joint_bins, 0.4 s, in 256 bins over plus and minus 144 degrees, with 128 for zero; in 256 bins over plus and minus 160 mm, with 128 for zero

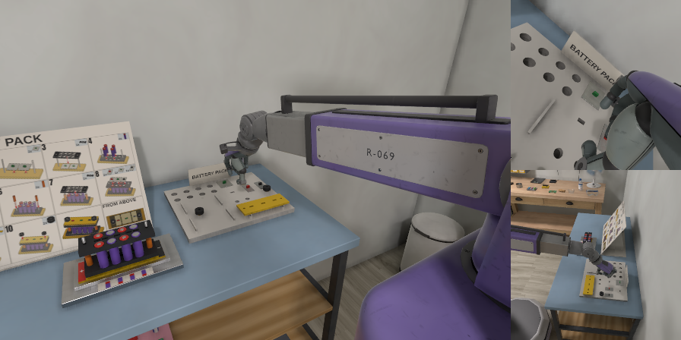R joints -3 81 119 -4 -44 7, 750 44 890, -1 0 -100, 100 -3 -1, 25, tips 16 17 107, 16 79 105, 6 36 87, -9 31 78, -18 32 70. Torso joints 691. Base. Camera -9 409 1317, 79 -45 -42, -50 -87 0

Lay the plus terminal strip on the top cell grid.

132 126 147 132 131 122 71 128 128 128 128 128 128 128 128 128 128 128 128 128 128 128 128 128 128 128
